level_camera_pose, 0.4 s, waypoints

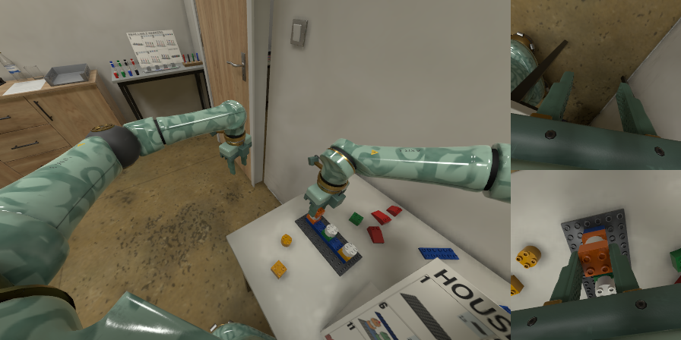R 191 461 282, -1 100 0, 86 0 51, 31. L -64 448 460, 1 100 1, 63 -1 78, 52. Base. Camera 1301, 0 71 70, 100 0 0
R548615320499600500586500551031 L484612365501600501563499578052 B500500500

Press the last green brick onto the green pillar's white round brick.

R548615320500600500586500551052
